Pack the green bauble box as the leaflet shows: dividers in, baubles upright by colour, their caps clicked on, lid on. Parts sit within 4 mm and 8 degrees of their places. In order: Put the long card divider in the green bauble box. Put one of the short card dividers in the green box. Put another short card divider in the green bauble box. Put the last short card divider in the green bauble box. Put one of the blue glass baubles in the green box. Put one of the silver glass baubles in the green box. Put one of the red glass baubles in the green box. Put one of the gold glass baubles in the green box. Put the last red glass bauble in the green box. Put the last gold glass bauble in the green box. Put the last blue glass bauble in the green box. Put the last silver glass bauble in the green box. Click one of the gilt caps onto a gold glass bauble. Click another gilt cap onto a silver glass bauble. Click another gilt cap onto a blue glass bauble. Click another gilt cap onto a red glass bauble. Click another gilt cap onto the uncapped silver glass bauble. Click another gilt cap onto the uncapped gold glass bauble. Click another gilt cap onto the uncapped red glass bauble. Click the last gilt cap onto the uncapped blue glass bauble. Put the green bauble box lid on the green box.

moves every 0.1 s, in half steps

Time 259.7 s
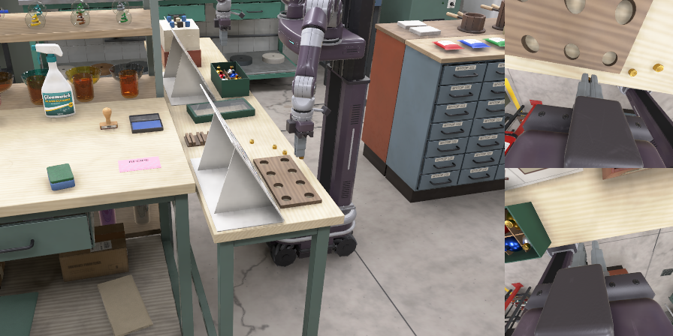C530 R472679872500600501472499596013e503560860 L544695631500600499472501596004e557591680

L462478595
L458488601
L456490603
L458490601
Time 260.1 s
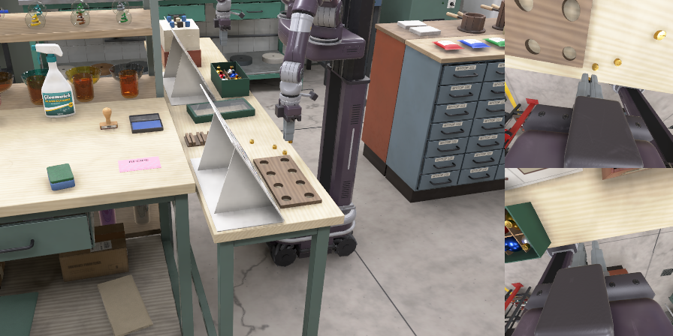C530 R472679873500600501472499596013e503560860 L535692651501600499472501596004e550578689

L459490603
L459490603
L458490601
L458490601
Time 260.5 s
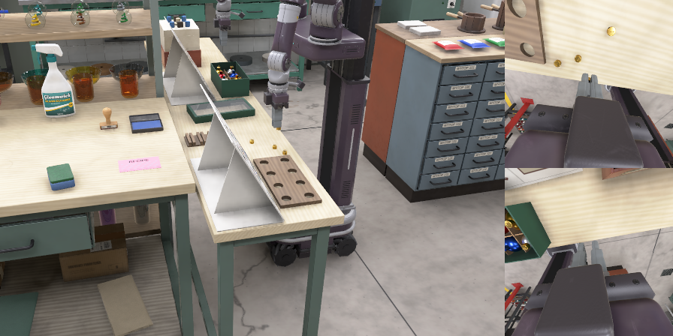C530 R472679873500600501472499596013e503560860 L526690672501600499472501596004e543571699

L456490603
L456492603
L458492601
L459492600
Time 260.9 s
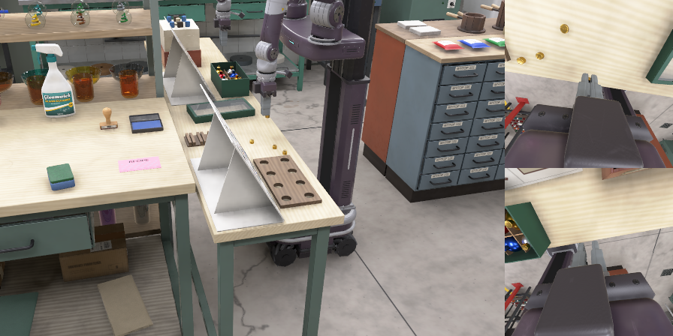C530 R472679873500600501472499596013e503560860 L517688694501600499472501596004e534566712

L458490601
L459492603
L458492601
L456492600
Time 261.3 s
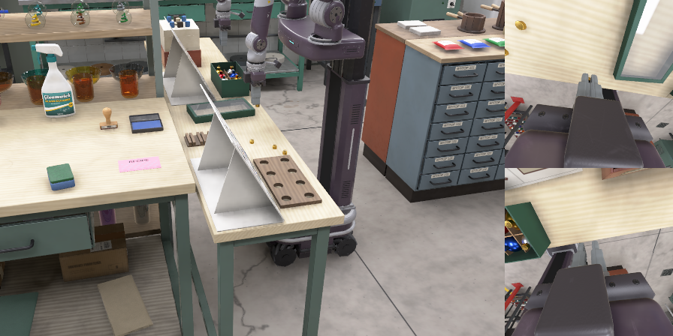C530 R472679873500600501472499596013e503560860 L508687716501600499472501596004e527564726

L458490601
L458490601
L455492601
L456492600
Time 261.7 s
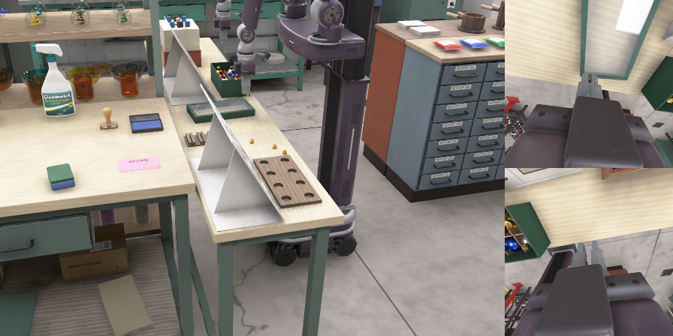C530 R472679873500600501472499596013e503560860 L498685737500600499472501596004e522563742

L458492601
L456492600
L456492600
L458494601
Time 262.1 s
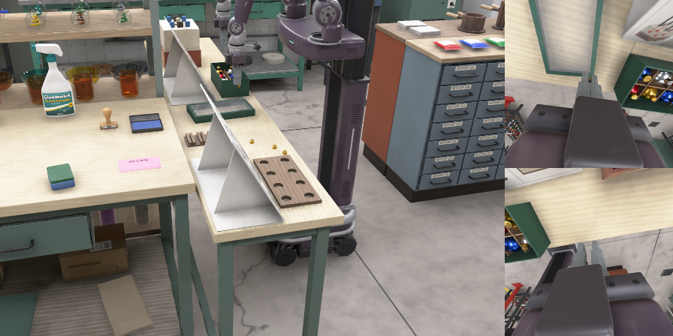C530 R472679873500600501472499596013e503560860 L489683759500600499472501596004e519564757

L458494601500500500500
L456496600
L456498600
L458498599
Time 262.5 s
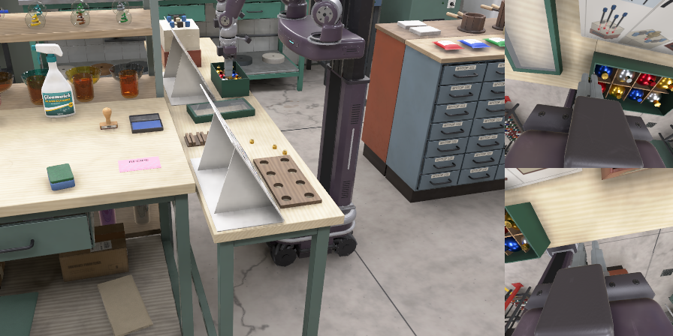C530 R472679873500600501472499596013e503560860 L480682781501600498472502596004e516568770

L458498596
L465498579
L474500559
L484500537
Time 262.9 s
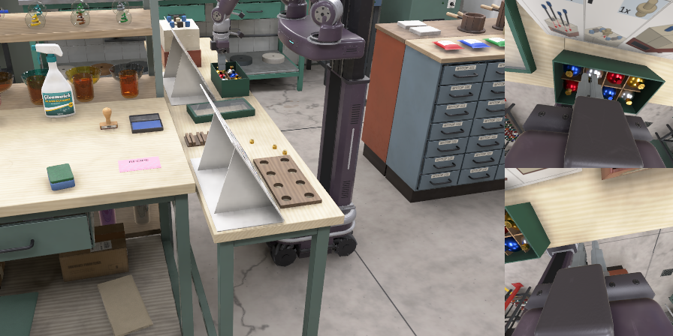C530 R472679873500600501472500596013e503560860 L473682798501600499472501596004e514573779

L494500521
L499498508
hold
hold
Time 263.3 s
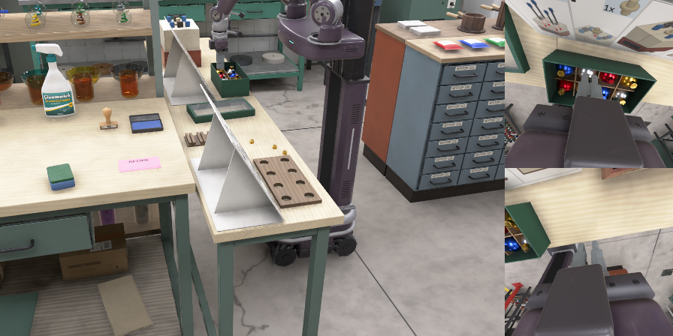C530 R472679873501600501472500596013e503560860 L471682801500600499472501596004e514575781

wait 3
L502498496
L503498495
hold
hold
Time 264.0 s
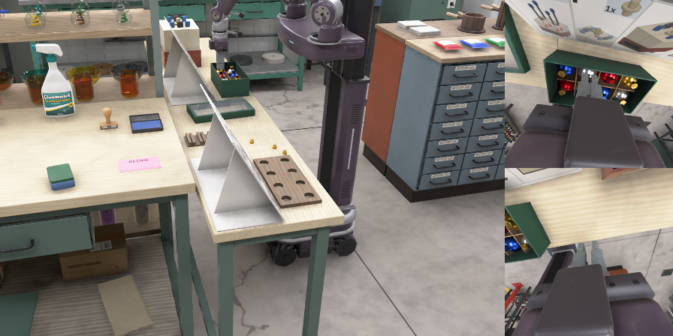C530 R472679873501600501472500596013e503560860 L472682800500600499472501596004e514574781

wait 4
L508504501
L515512503
L515516503
L513520502
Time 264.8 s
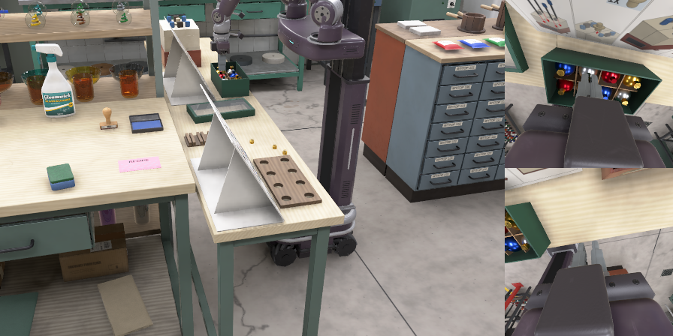C530 R472679873501600501472500596013e503560860 L473685801500600499472501596004e514575781

L508522501
L504522499
L502512499
hold
